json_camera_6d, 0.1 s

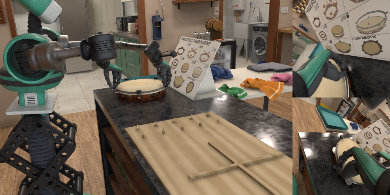R -173 -65 1488, 9 94 33, 57 -32 76, 16, tips 15 31 124, 24 61 125, 6 64 125, -10 43 56, -22 42 51. L 102 -76 1475, 8 94 33, -44 33 -84, 19, tips 15 -30 124, 24 -65 126, 7 -64 125, -10 -40 65, -22 -39 59. Base. Camera 444, -6 -95 -30
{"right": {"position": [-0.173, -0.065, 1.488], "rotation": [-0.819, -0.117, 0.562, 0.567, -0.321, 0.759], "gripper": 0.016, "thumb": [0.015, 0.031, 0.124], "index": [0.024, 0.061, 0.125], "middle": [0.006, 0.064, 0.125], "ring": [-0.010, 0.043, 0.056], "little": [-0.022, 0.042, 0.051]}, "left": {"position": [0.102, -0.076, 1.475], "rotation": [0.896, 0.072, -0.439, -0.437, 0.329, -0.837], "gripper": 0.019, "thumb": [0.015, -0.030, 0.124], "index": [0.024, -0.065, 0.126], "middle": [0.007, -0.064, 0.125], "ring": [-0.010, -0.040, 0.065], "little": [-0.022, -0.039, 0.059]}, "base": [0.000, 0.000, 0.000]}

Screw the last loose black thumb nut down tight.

{"right": {"position": [-0.173, -0.065, 1.487], "rotation": [-0.819, -0.117, 0.562, 0.566, -0.321, 0.759], "gripper": 0.001, "thumb": [0.016, 0.045, 0.120], "index": [0.023, 0.055, 0.123], "middle": [0.006, 0.057, 0.122], "ring": [-0.010, 0.042, 0.056], "little": [-0.022, 0.042, 0.051]}, "left": {"position": [0.102, -0.076, 1.474], "rotation": [0.895, 0.072, -0.440, -0.438, 0.329, -0.837], "gripper": 0.000, "thumb": [0.018, -0.059, 0.111], "index": [0.021, -0.050, 0.120], "middle": [0.006, -0.052, 0.119], "ring": [-0.010, -0.040, 0.063], "little": [-0.021, -0.039, 0.057]}, "base": [0.000, 0.000, 0.000]}
